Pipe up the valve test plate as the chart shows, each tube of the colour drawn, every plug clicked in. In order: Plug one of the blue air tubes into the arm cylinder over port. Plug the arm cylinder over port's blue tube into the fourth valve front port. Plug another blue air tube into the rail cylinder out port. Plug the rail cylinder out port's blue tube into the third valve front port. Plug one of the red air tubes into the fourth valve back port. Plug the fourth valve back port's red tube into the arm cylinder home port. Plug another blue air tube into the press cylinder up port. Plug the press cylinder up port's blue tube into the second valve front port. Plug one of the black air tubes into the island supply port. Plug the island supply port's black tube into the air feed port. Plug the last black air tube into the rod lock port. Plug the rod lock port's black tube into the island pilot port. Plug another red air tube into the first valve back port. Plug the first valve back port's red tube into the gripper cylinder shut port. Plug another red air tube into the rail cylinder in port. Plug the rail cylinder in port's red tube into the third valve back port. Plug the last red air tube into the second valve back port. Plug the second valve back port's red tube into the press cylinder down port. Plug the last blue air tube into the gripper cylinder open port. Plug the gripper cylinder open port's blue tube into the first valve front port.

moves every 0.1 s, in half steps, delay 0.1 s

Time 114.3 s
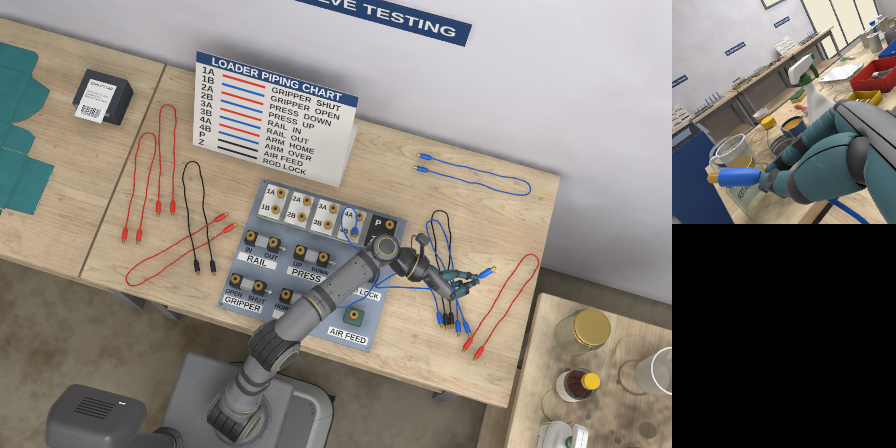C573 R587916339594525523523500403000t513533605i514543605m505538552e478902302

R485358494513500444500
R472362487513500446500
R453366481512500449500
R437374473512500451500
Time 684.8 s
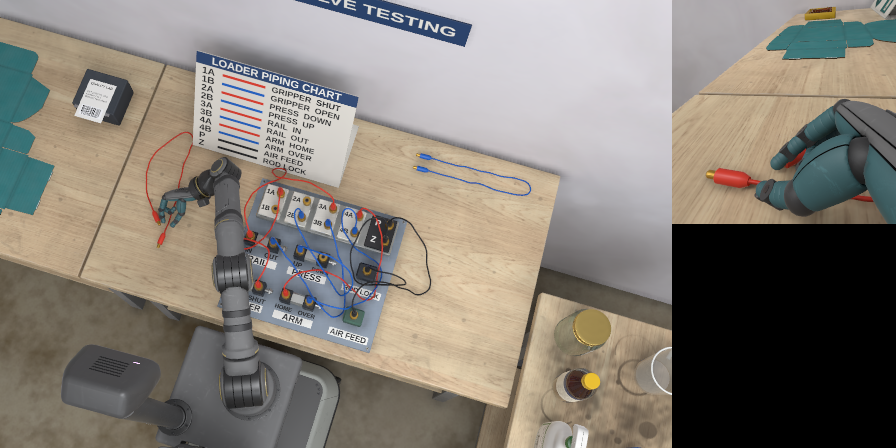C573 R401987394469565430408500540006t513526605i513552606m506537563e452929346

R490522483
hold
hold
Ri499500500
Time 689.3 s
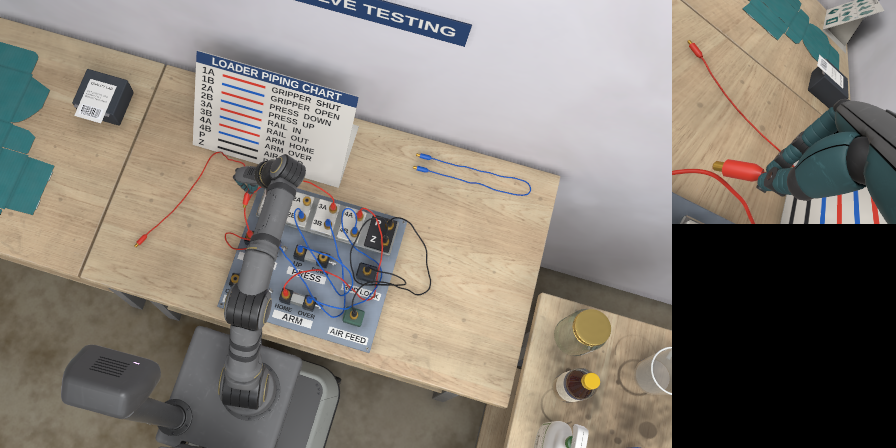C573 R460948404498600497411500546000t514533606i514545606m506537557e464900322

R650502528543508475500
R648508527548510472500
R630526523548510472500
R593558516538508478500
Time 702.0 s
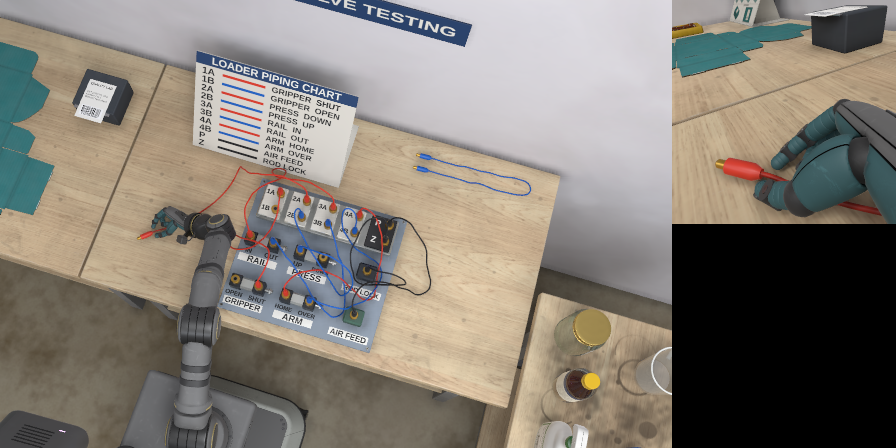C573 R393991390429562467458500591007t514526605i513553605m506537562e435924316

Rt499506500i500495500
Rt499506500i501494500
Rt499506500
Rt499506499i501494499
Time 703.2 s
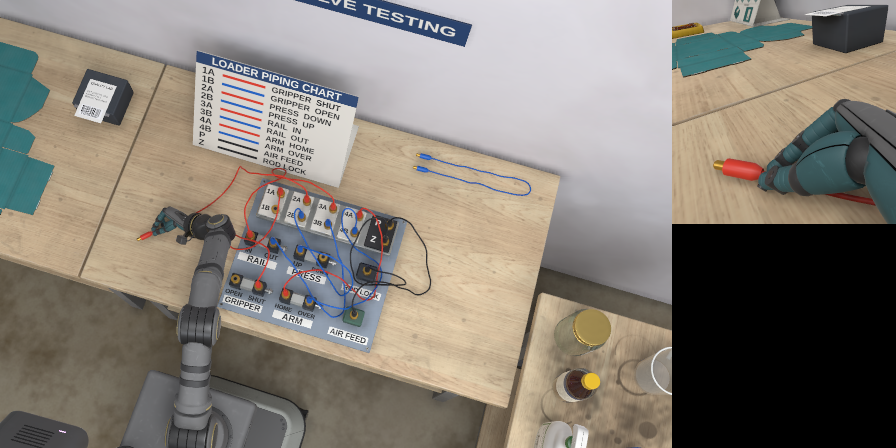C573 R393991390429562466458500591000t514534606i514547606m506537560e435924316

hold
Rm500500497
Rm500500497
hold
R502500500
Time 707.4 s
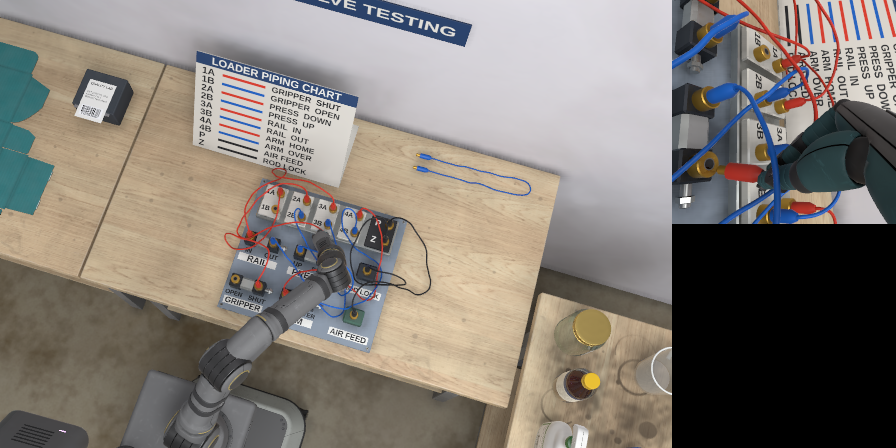C573 R507965372527595515453500588000t515534606i514546606m506537557e453903292

R489498493
R495504497
R498508500
R500508500
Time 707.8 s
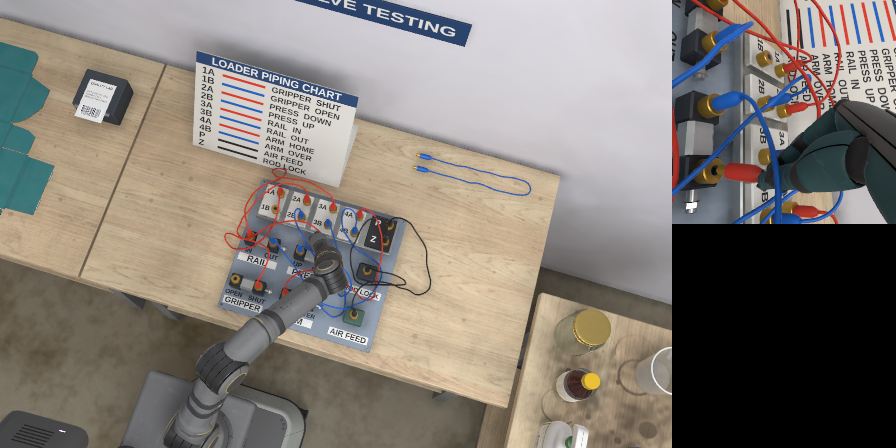C573 R505965371527595515453500588000t515534606i514546606m506537557e452902290

R500510500
hold
R500506500
R500504498
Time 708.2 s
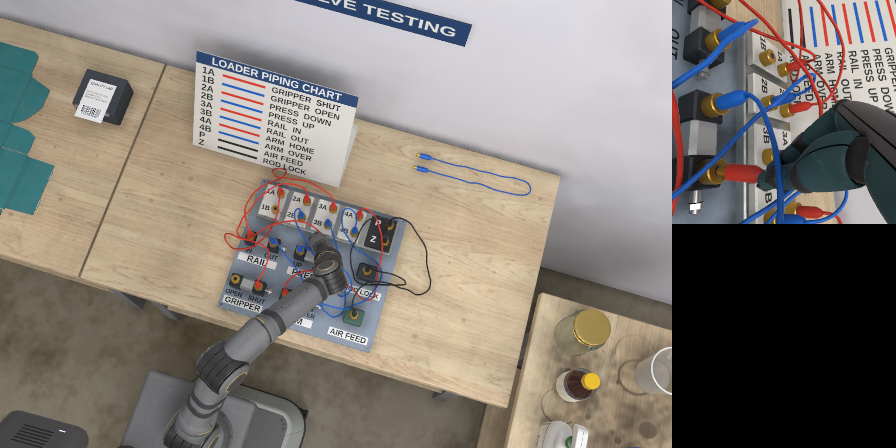C573 R505966371527595515453500588000t515534606i514546606m506537557e452902290

hold
R499502498
R495502497
R493504496
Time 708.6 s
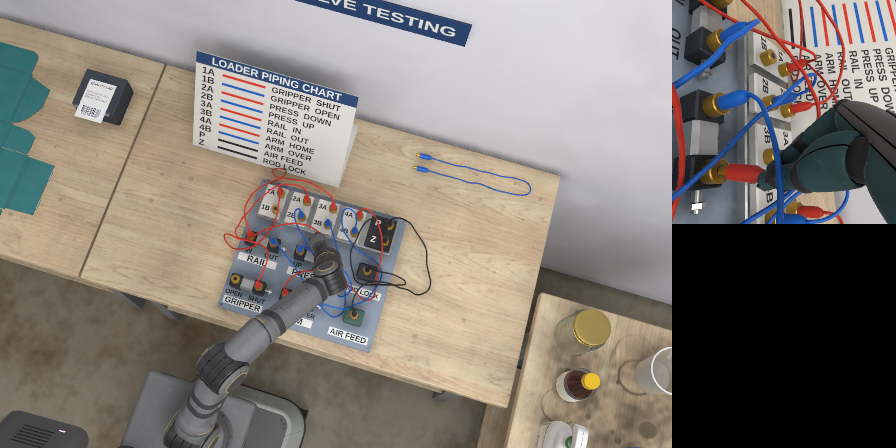C573 R505966370527595515453500588000t515534606i514546606m506537557e452902290

R491506494
R493506494t499511497i502490497
R495508495t499512497
R499508498493500511500m500500499
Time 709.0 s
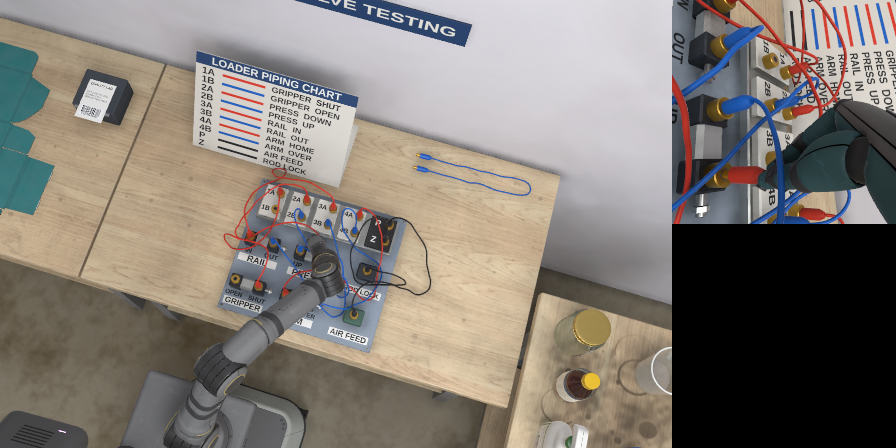C573 R504966369528595515453500588000t515534606i514546606m506537557e451901289

R502508500487500521500
R505508503482500533500
R507508504479500534500
R506508501485500527500
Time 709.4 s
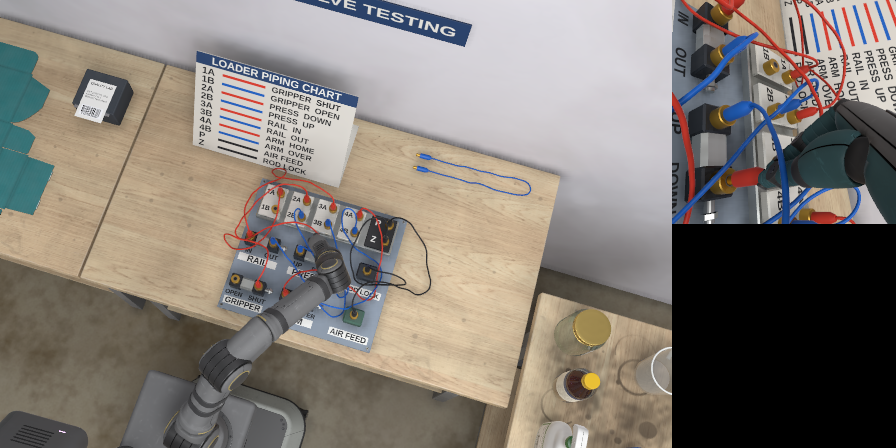C573 R504966369517598509453500588000t515535606i514546606m506537556e453903292

hold
hold
hold
hold
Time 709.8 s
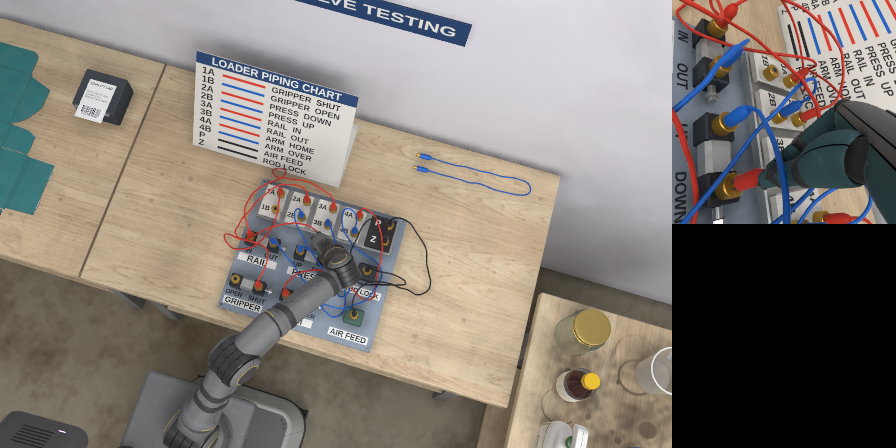C573 R504967369508600505453500588000t515535606i514546606m506537556e457908295

R502510499
R503512497
R503518497i501489496
R503522497
R502526499
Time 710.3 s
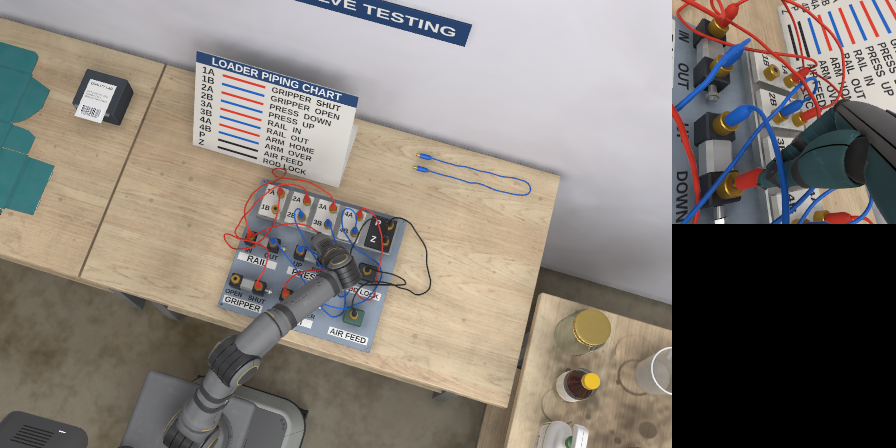C573 R504967369508600505453500588000t515535606i514547606m506537556e457908295

R502526500
R502530500t499510497
R502534500i502487496
hold
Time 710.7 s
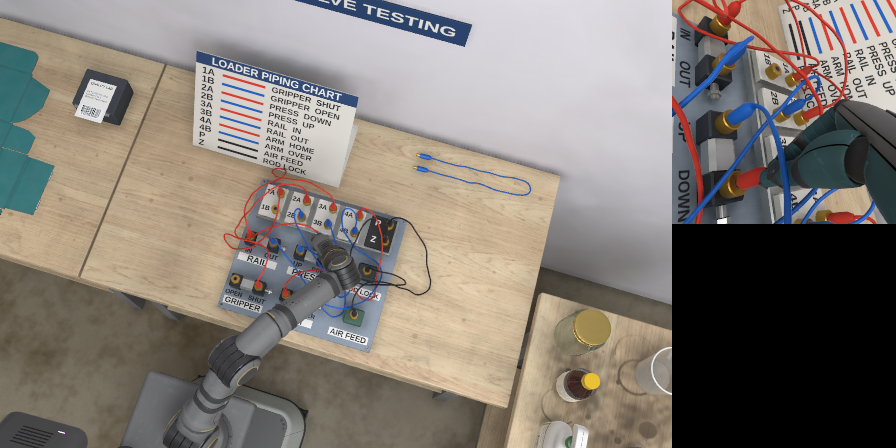C573 R504968369508600505453499588000t514536606i513548607m506537556e457908295

hold
R504532499
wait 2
R504518499
R504508499
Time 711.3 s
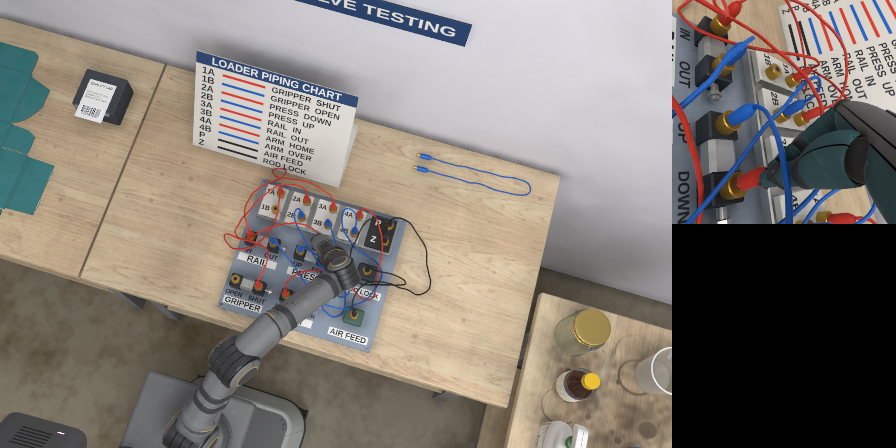C573 R504968369508600506453499588000t514536606i513548607m506537556e458908295

R507506496
R508506494
hold
hold
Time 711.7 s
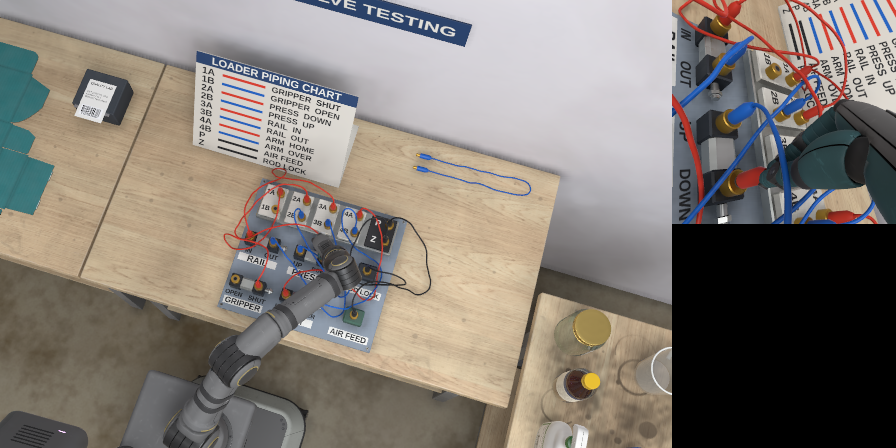C573 R504968369508600505453499588000t514535606i513547607m506537556e458908294

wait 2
R502510500
R500514502
R500518502
R500522502
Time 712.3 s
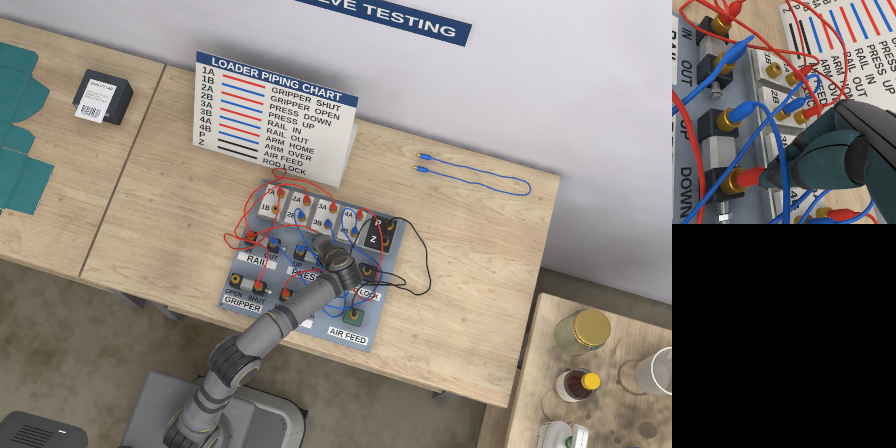C573 R504968368508600505453500588000t514535606i513547606m506537556e458908294

R500526502
R500532502
R502536500
R502540500
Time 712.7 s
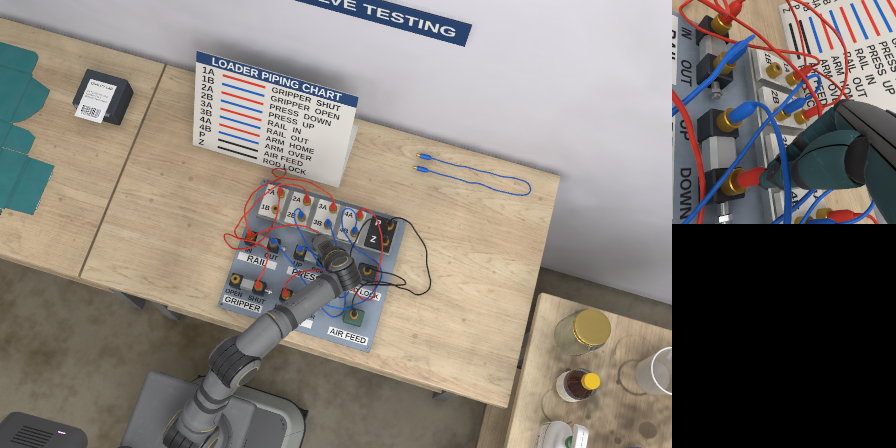C573 R504968368508600505453499588000t514535606i513547606m506537556e458908294

hold
hold
hold
hold
R502524500t499509497i502489497
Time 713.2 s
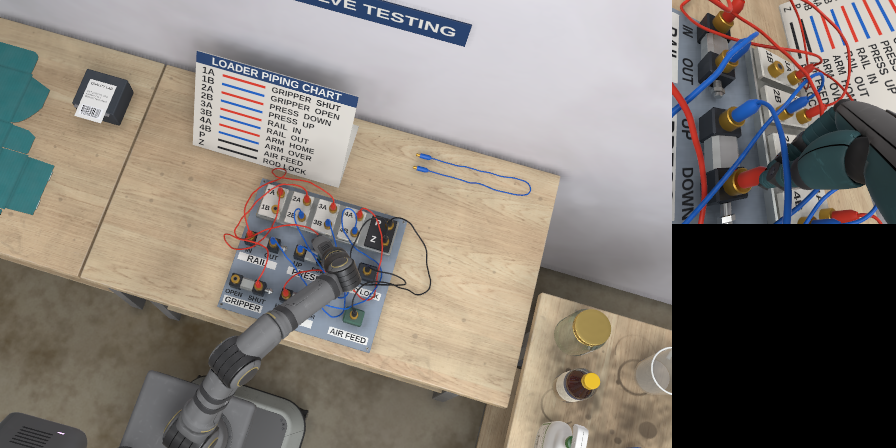C573 R504969369508600506453499588000t514535606i513547606m506537556e458908294

R502516500t499502498i501496498m500500502
R502508500t499494499i500503499m500500505
R500500498t498501499i500499500
R491484494t499497499i500502499m499500505
R479460487500500500500t499492499i500506498
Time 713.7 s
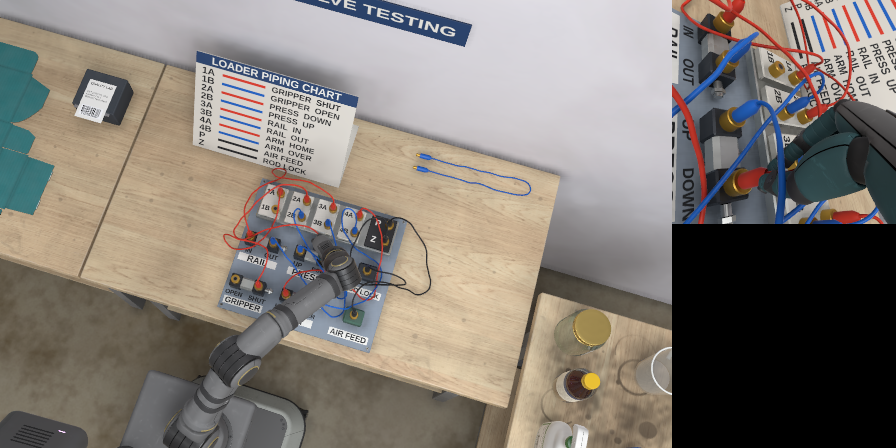C573 R504969369508600505453500588000t513532605i513548606m506537560e458908294

R466432486502502500500t500489499i500510496
R461414493501506502500
R460420521497518512500t500495500i499506500
R458440554491532522500
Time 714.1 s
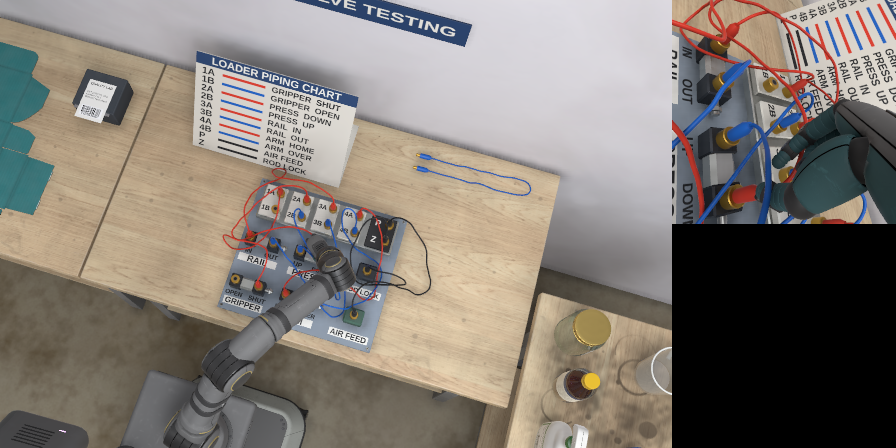C573 R500961367508600505454499589010t513524604i513555603m505537563e454903291

R459468579489542530500
R459486587488544532500
R463498576491540529500
R471500561494532523500i500499500
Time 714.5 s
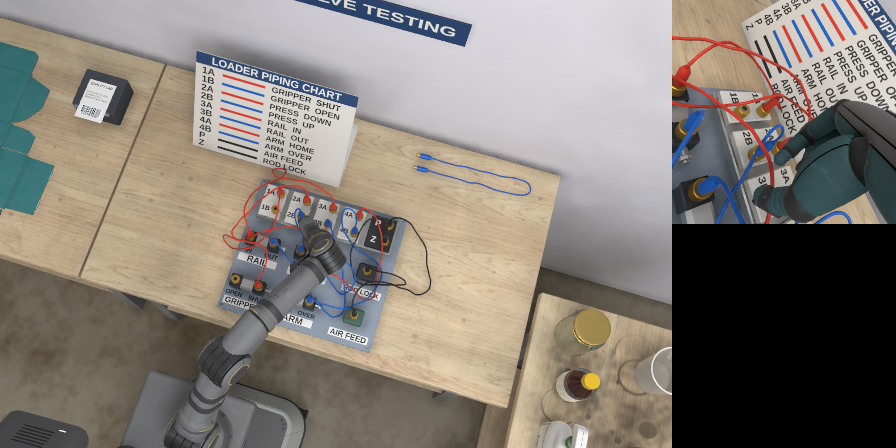C573 R493953376495600499472499596013t512522604i513558605m505537563e452905295

R481500539
R491500519500510508500
hold
hold
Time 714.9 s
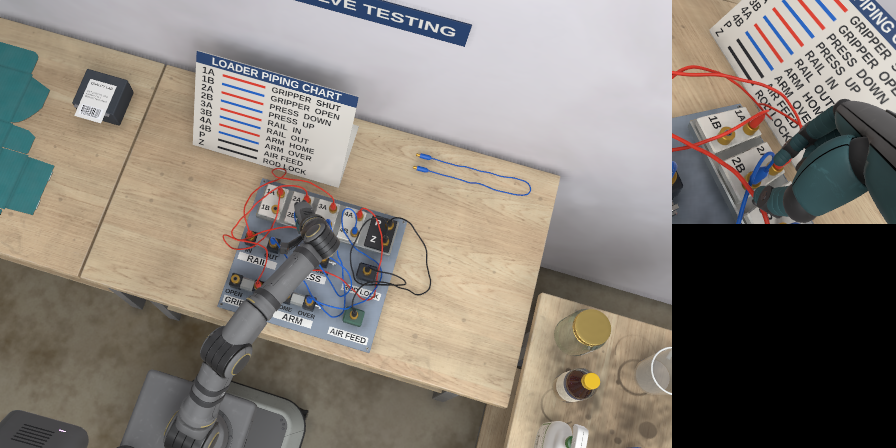C573 R488953384484599498486500599013t513522604i513557605m505537563e453909299

hold
hold
hold
B501499500
B502494500
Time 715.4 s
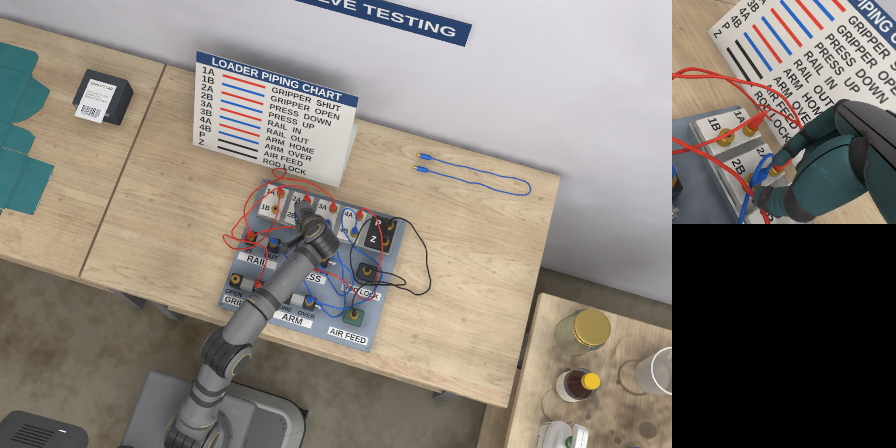C573 R488953384483599499486499599013t513522604i513557605m505537563e453909299

B505485500
B508475500
B511466500
B514458500
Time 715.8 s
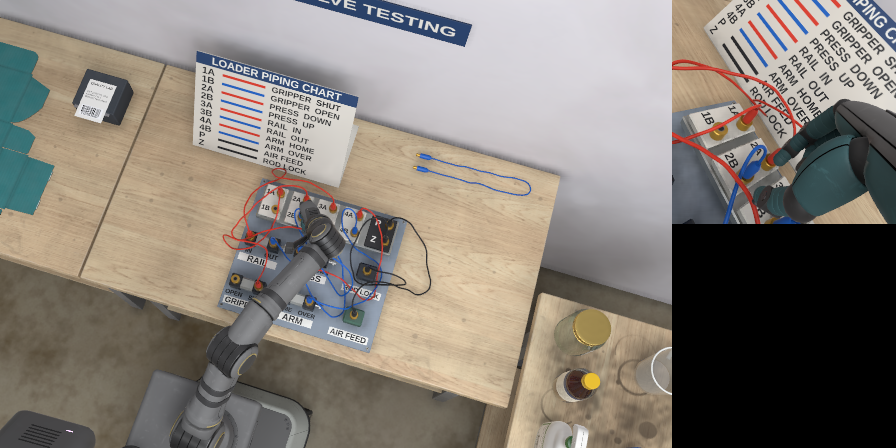C573 R491953384484599499486499599013t513522604i513557605m505537563e458909299

R502500500 B517451500
B519445500
B521439500
B522434500
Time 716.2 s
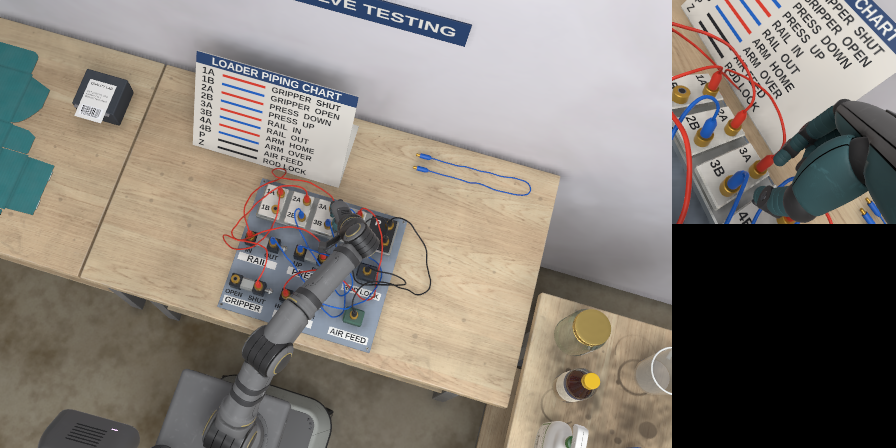C573 R513953385484599499486499599013t513522604i513557605m505537563e478909300

B523430500
B524429500
B525428500
B525428500
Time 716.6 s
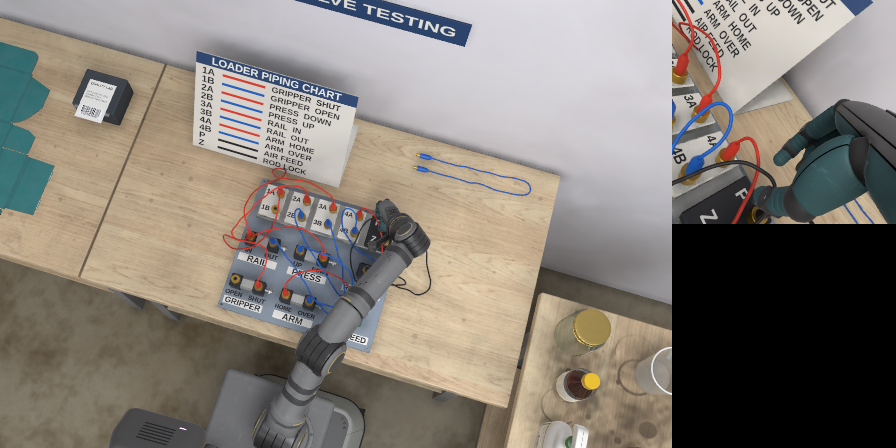C573 R542953385483599499486499599013t513522604i513557605m505537563e506909300

B524430500
B523433500
B521437500
B519442500
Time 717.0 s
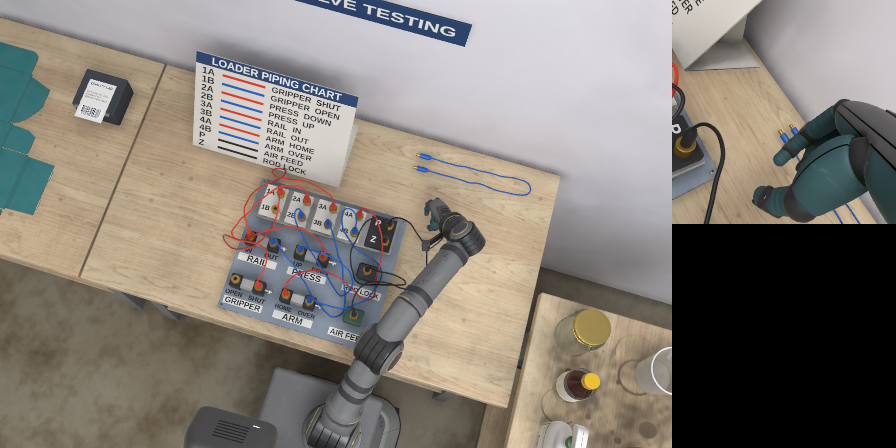C573 R572953386483599499486499599013t513522604i513557605m505537563e536909301

B517448500
B515455500
B513463500
B510472500
